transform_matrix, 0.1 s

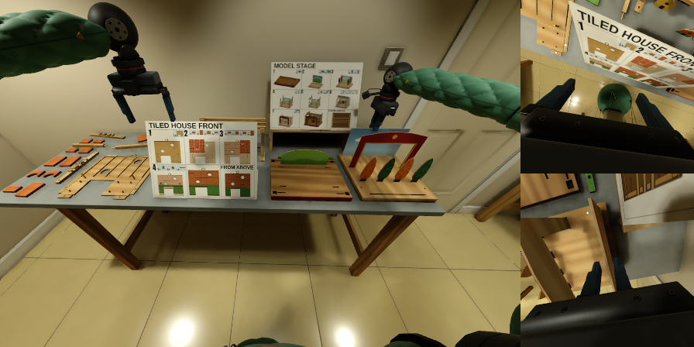R 836 -595 159, 0 0 -100, 99 -12 0, 22. L 687 275 299, 0 0 -100, 0 -100 0, 110. Base. Camera 146 -9 516, 75 -7 -65, -9 -100 0
right matrix: 0.116 0.993 -0.001 0.836 0.993 -0.116 -0.002 -0.595 -0.002 0.000 -1.000 0.159; gripper: 0.022
left matrix: 1.000 0.001 -0.002 0.687 0.001 -1.000 0.002 0.275 -0.002 -0.002 -1.000 0.299; gripper: 0.110
base: 0.000 0.000 0.000

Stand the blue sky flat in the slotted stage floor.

right matrix: 0.116 0.993 0.000 0.836 0.993 -0.116 -0.001 -0.595 -0.001 0.001 -1.000 0.136
left matrix: 1.000 0.001 -0.001 0.687 0.001 -1.000 0.001 0.274 -0.001 -0.001 -1.000 0.299
